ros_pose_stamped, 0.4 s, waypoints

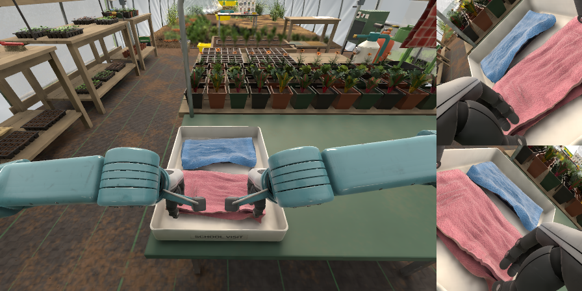R 447 -87 62, -10 0 -100, 100 1 -10, 18, tips 15 31 125, 21 63 125, 4 64 125. L 446 97 62, -10 0 -100, -100 -1 10, 18, tips 15 -30 125, 21 -63 126, 4 -64 125. Base. Head 0 40. Camera 205 0 452, 77 0 -64, 0 -100 0
right_pose: {position: {x: 0.4475, y: -0.0871, z: 0.0616}, orientation: {x: -0.703, y: -0.710, z: 0.033, w: 0.035}}
right_gripper: {position: 0.0179}
right_thumb: {thumb_x: 0.0154, thumb_y: 0.0306, thumb_z: 0.1246}
right_index: {index_x: 0.0210, index_y: 0.0633, index_z: 0.1254}
right_middle: {middle_x: 0.0041, middle_y: 0.0636, middle_z: 0.1255}
left_pose: {position: {x: 0.4461, y: 0.0971, z: 0.0617}, orientation: {x: 0.710, y: -0.703, z: -0.033, w: 0.036}}
left_gripper: {position: 0.0182}
left_thumb: {thumb_x: 0.0150, thumb_y: -0.0303, thumb_z: 0.1247}
left_index: {index_x: 0.0210, index_y: -0.0630, index_z: 0.1258}
left_middle: {middle_x: 0.0037, middle_y: -0.0640, middle_z: 0.1248}
base: {forward: 0.0000, left: 0.0000, turn_left: 0.000}
head: {pan: 0.000, tilt: 0.699}

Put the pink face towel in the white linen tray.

right_pose: {position: {x: 0.4607, y: -0.0868, z: 0.0937}, orientation: {x: -0.703, y: -0.711, z: -0.001, w: 0.002}}
right_gripper: {position: 0.0178}
right_thumb: {thumb_x: 0.0153, thumb_y: 0.0306, thumb_z: 0.1246}
right_index: {index_x: 0.0210, index_y: 0.0629, index_z: 0.1258}
right_middle: {middle_x: 0.0043, middle_y: 0.0641, middle_z: 0.1250}
left_pose: {position: {x: 0.4593, y: 0.0972, z: 0.0948}, orientation: {x: 0.711, y: -0.703, z: -0.005, w: 0.002}}
left_thumb: {thumb_x: 0.0150, thumb_y: -0.0304, thumb_z: 0.1247}
left_index: {index_x: 0.0211, index_y: -0.0630, index_z: 0.1258}
left_middle: {middle_x: 0.0037, middle_y: -0.0639, middle_z: 0.1248}
base: {forward: 0.0000, left: -0.0003, turn_left: 0.000}
